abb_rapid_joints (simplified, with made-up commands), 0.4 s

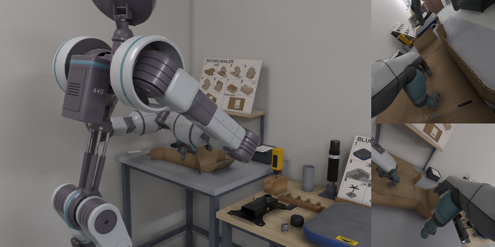R joints 68 10 -85 106 4 -112 98, 585 147 111, 22 -8 -97, 91 -33 24, 119, tips 22 -14 152, 30 129 154, 6 130 154. L joints 47 38 -24 73 80 -80 -81, 720 342 13, 11 -1 -99, -10 99 -2, 38, tips 22 -18 142, 22 -99 145, 8 -55 93. Torso joints 531. Base. Camera -732 -1121 637, 69 70 -21, 71 -70 0
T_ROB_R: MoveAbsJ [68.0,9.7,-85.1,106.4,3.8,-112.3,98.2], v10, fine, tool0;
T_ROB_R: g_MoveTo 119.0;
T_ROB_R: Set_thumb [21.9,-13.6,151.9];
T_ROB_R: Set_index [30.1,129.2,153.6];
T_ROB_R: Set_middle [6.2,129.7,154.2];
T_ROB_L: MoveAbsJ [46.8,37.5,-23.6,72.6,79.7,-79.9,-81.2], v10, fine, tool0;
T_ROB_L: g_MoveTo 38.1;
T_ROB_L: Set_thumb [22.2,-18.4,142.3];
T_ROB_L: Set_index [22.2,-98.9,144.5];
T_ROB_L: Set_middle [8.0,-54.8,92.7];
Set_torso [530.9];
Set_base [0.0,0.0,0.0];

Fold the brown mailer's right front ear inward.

T_ROB_R: MoveAbsJ [65.7,7.9,-86.7,109.2,6.6,-114.8,100.7], v200, fine, tool0;
T_ROB_R: g_MoveTo 106.0;
T_ROB_R: Set_thumb [21.3,-5.8,153.5];
T_ROB_R: Set_index [30.0,119.8,154.7];
T_ROB_R: Set_middle [6.1,120.3,154.2];
T_ROB_L: MoveAbsJ [46.9,36.4,-24.1,69.8,79.4,-79.2,-83.1], v50, fine, tool0;
T_ROB_L: g_MoveTo 23.3;
T_ROB_L: Set_thumb [23.4,-21.0,142.6];
T_ROB_L: Set_index [22.3,-94.5,145.8];
T_ROB_L: Set_middle [8.1,-54.9,92.7];
Set_torso [529.3];
Set_base [0.2,0.0,0.0];
